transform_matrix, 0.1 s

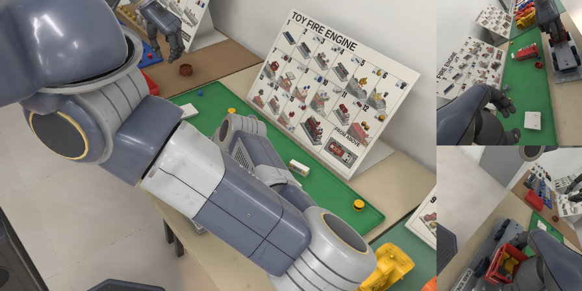R 317 -58 87, 0 0 -100, 0 100 0, 52, tips 15 14 124, 24 81 126, 6 81 125, -10 43 56, -22 41 51. L 439 292 193, 0 0 -100, -47 88 0, 25, tips 15 -27 124, 24 -67 125, 6 -67 125, -10 -40 66, -22 -39 59. Base. Camera -5 -564 748, 43 59 -68, 81 -58 1
right matrix: -1.000 -0.001 0.001 0.317 -0.001 1.000 -0.001 -0.058 -0.001 -0.001 -1.000 0.087; gripper: 0.052; thumb: 0.015 0.014 0.124; index: 0.024 0.081 0.126; middle: 0.006 0.081 0.125; ring: -0.010 0.043 0.056; little: -0.022 0.041 0.051
left matrix: -0.883 -0.470 -0.003 0.439 -0.470 0.883 0.001 0.292 0.002 0.002 -1.000 0.193; gripper: 0.025; thumb: 0.015 -0.027 0.124; index: 0.024 -0.067 0.125; middle: 0.006 -0.067 0.125; ring: -0.010 -0.040 0.066; little: -0.022 -0.039 0.059
base: 0.000 0.000 0.000

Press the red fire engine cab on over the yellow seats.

right matrix: -1.000 0.000 0.000 0.317 0.000 1.000 -0.001 -0.059 0.000 -0.001 -1.000 0.086; gripper: 0.038; thumb: 0.017 0.037 0.120; index: 0.023 0.069 0.124; middle: 0.006 0.070 0.123; little: -0.021 0.042 0.052
left matrix: -0.883 -0.470 -0.003 0.439 -0.470 0.883 0.001 0.292 0.002 0.003 -1.000 0.193; gripper: 0.024; index: 0.023 -0.066 0.125; little: -0.021 -0.039 0.059
